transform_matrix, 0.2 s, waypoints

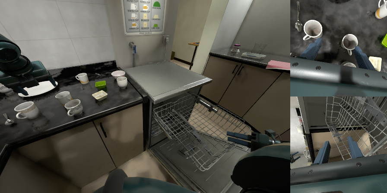R 275 -518 755, 76 50 -42, -16 -48 -86, 45. L 560 325 1010, 49 26 -83, 51 -86 3, 84. Base. Head -14 37. Camera 114 -21 1225, 78 -19 -60, -24 -97 0
right matrix: 0.634 -0.161 0.756 0.275 -0.720 -0.479 0.502 -0.518 0.281 -0.863 -0.420 0.755; gripper: 0.045
left matrix: 0.707 0.506 0.494 0.560 0.432 -0.862 0.264 0.325 0.559 0.026 -0.828 1.010; gripper: 0.084
base: 0.000 0.000 0.000
head: -0.245 0.645

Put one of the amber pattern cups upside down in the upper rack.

right matrix: 0.739 -0.086 0.668 0.288 -0.594 -0.550 0.587 -0.506 0.317 -0.831 -0.458 0.771
left matrix: 0.771 0.422 0.477 0.581 0.364 -0.907 0.212 0.303 0.523 0.010 -0.853 0.996
head: -0.242 0.645
